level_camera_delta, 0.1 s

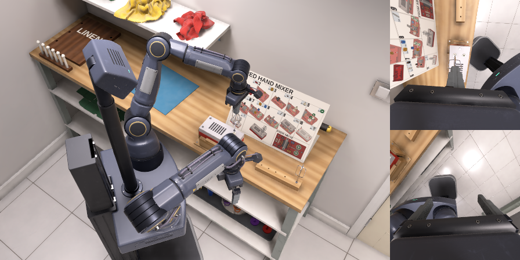R 89 1138 652, 0 100 0, 29 0 -96, 110. L 147 1206 1050, 0 100 0, -61 0 -79, 0. Base. Camera 1484, -2 79 62, 100 2 0

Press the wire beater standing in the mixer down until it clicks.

R500500500 L499509500500500500501 B500500500
